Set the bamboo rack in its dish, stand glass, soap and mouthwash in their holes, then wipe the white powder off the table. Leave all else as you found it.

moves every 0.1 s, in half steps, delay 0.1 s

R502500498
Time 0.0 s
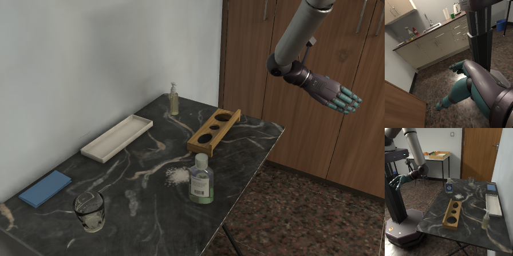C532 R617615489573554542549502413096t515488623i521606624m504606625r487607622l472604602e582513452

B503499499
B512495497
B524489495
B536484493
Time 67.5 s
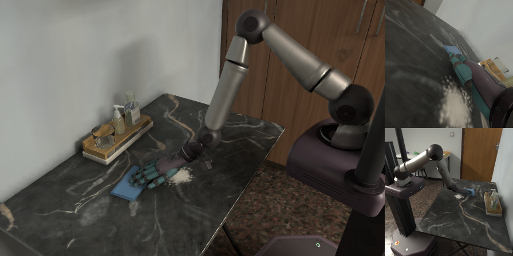C532 R476684457478598498405478477032t556604574i527645595m504656599r482646596l460623585e542562494

R641532538499492490500i501495505m501489512
R633526536499494488500i501493508m501487514r500495506
R625522535m501485516r500494507
R622520530i500491510m501484517r500493508
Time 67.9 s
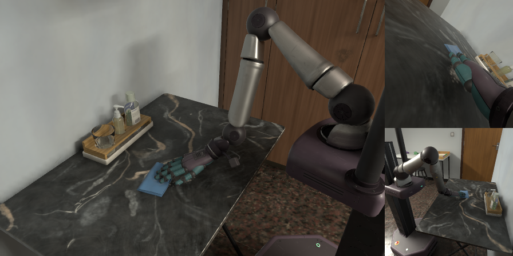C532 R496686463476597496407476473034t556604574i527647592m504658596r482648593l460623585e552564507

R618520524i500490511m501483518r500492509e545494533
R608520501i500490512m501482518r500492509e524498517
R594522469i500489512m501481519r500492510
R558522442m501480519r500491510
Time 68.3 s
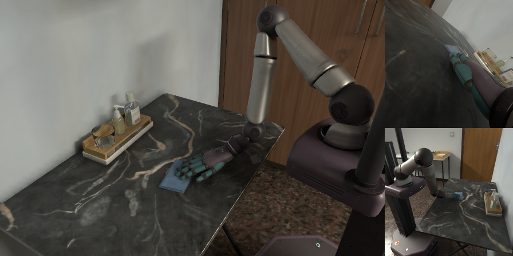C532 R512686465475597496407475473033t556604574i526646593m504657597r482647595l460623585e561564515

R516522425i501489512m502480519
R472524435i502489512m503480519r502491509
R440524456504496480500i503489511m504480518
R421526490m504480518
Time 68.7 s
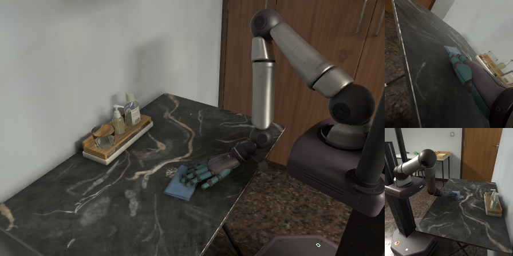C532 R513686456474596495407473474030t556604574i526644596m503654600r481645597l460623585e555566512

R415526524
R426526555m502481517r501494507
R446526581
R474526598
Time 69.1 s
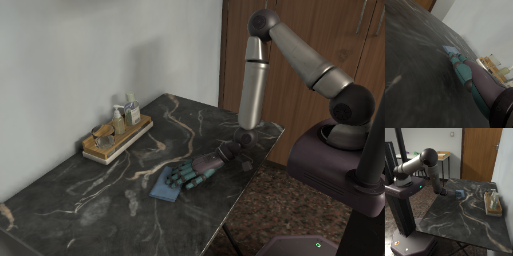C532 R500685458473596495408472472029t556604574i530643597m508653601r485644598l460623585e553566509

R503528607i497491509m497481517r498494506
R536528602i496491509r497494506
R563528591m496481518r496494506e572496544
R588528567i496491509m496481518e565492533
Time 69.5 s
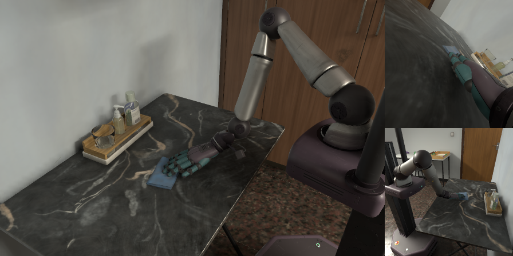C532 R499685472473596495408473471030t556604574i528643597m507654601r484645598l460623585e563566518

R604528541m497480518r497494506e552486521
R610526507i498490510e526482503
R607526475e497482490
R592526445m501479519
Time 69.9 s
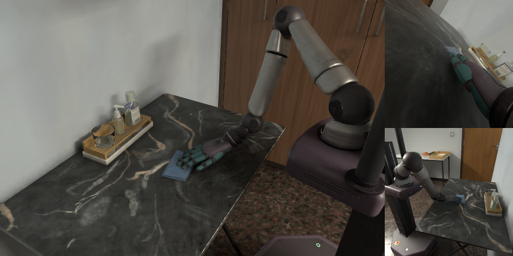C532 R512685478473596495408473472030t556604574i524644596m502655601r480645598l460623585e576567525

R572526421i502490510r502494506
R544526406m504478519
R516526401i504490510r503494506
R484526404m506478519r504494506
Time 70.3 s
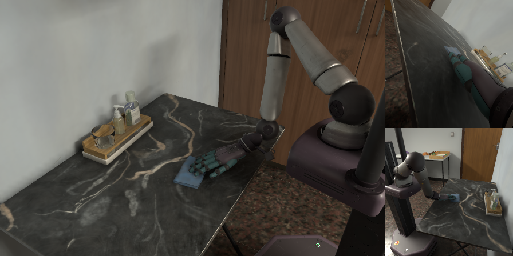C532 R521685468473596495407473474030t556604574i523643597m500654601r480644598l460623585e573567524

R456528417i505490510
R432528433m506479518r504495505
R415528449i504491509m506479518r503496505
R399528462
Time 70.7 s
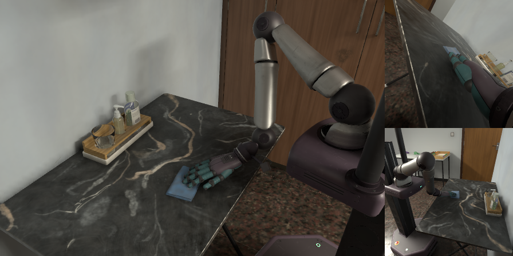C532 R514685455473596495408472474029t556604574i527643598m504653602r483644598l460623585e558569516

R389528469504500476500m503479517r501496504
R378522471504502476500i500492509e433474411
R370514473504506476500i499492508m500479517r499496504e435470405
R362504472506506477500i498492508e438466397
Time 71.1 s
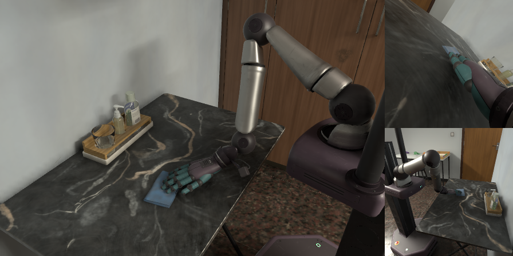C532 R496685450473596495407472474029t556604574i530643598m508653602r485644598l460623585e549568508

R358498471504508478500i498493507m499480517r498497503e439464389
R356496471504510478500i497494506m498482516r498498502e439470385
R356500473504512482500i498495504m498484514r498500501e438482383
R356506477504512484500i498497502r498501500
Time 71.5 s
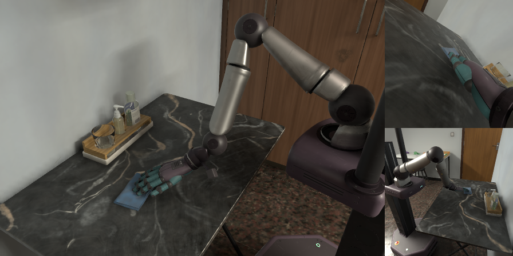C532 R473683446476597496405476478025t556604574i527639602m506649607r483641601l460623585e541565496

R357510479501514486500i499499500m499487511r499502498
R357512483501514488500i499501499m499489510r500502497
R357512485501514488500m499490509r501502497
R356512491501514488500i500501499m499490509
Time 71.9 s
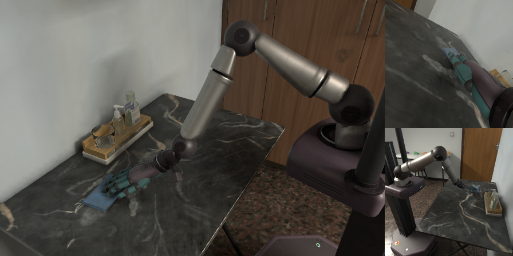C532 R451683444478598498404478485026t556604574i526639601m505650606r482644599l460623585e533567482

R356512495501512490500i500502499m499490509
R359510500501512490500i500502499
R365510502501510492500i500501499m499490509
R377506504m500489510
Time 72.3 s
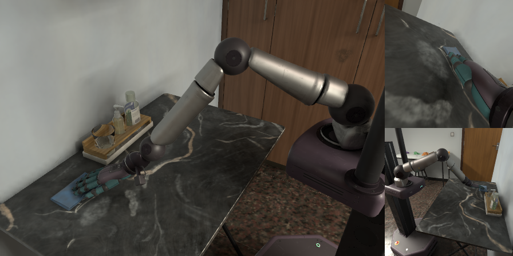C532 R427683444479598500402479492029t556604574i526643598m504653603r483645597l460623585e525573464

R393506505501504492500i501500499m500489510
R413506505m500490510
R433506503
R458508502m500491509
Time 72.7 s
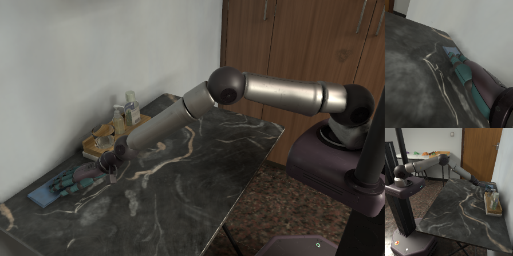C532 R410683446479598501402480495029t556604574i527643597m504652603r483645597l460623585e521586447

R480508500
Rm500492508
R504510500499500494500
Rm501492507
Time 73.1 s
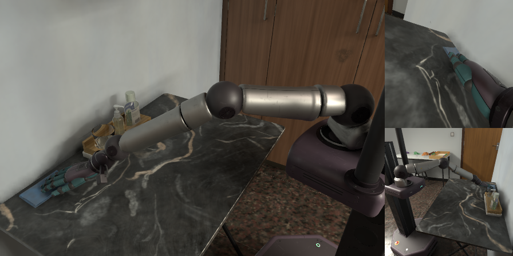C532 R405683445480598501402480495029t556604574i527643597m503652604r483645597l460623585e520595444

Rm501492507
R508508501m501493507
R508492501
R510464503m501493508
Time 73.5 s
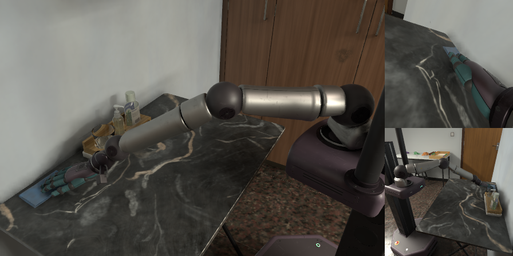C532 R405683446480598501402480495029t556604574i527643597m504653602r483645597l460623585e519595444

R515430514
R525398531m501495505
R537384554m501501498
R550388578m500506494
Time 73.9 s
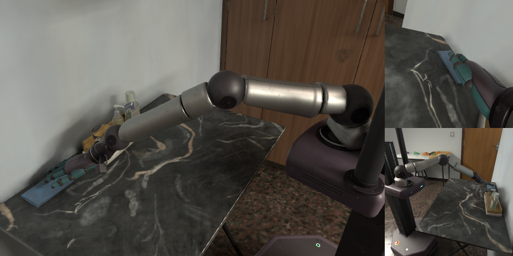C532 R407673448482598501402482495026t556604574i527643597m505646610r483645597l460623585e521587444

R559402592m499507493
R564410601
R564416599e547408571
R563420595m500501499
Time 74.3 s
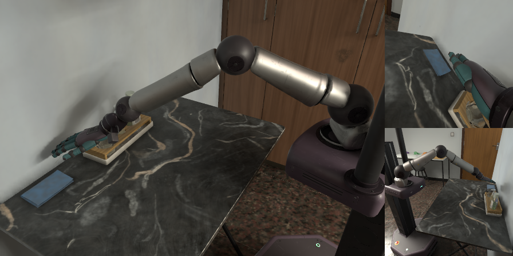C532 R415658462482598501402482495029t556604574i527643597m504653603r483645597l460623585e526568454

R558426586
R552436580
R543446567
R537456556
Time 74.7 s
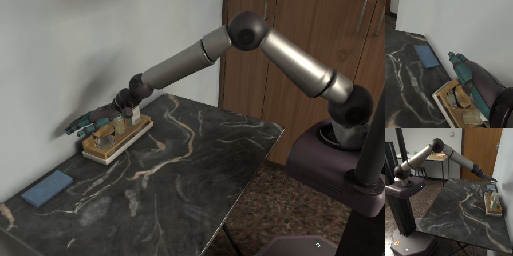C532 R424647476482598501402482495030t556604574i527643597m504654602r483645597l460623585e534556464

R526468539
R518480524
hold
hold
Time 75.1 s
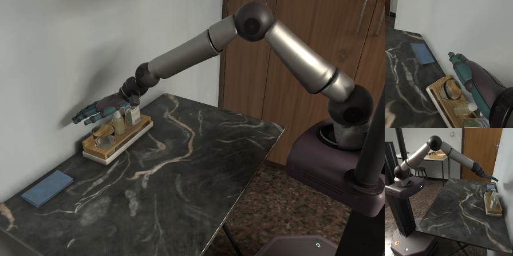C532 R427642482482598501402482495030t556604574i527643597m504654602r483645597l460623585e538552469

hold
hold
hold
hold
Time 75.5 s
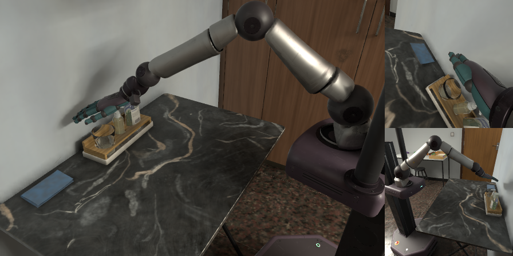C532 R428642482482598501402483495030t556604574i527643597m504654602r483645597l460623585e538551469

hold
hold
hold
hold
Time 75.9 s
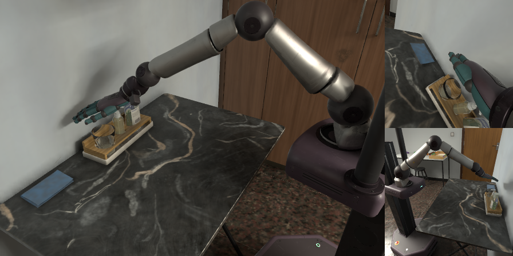C532 R428642482482598501402483495030t556604574i527643597m504654602r483645597l460623585e538551469

hold
hold
hold
hold
hold
hold
R502496500
done
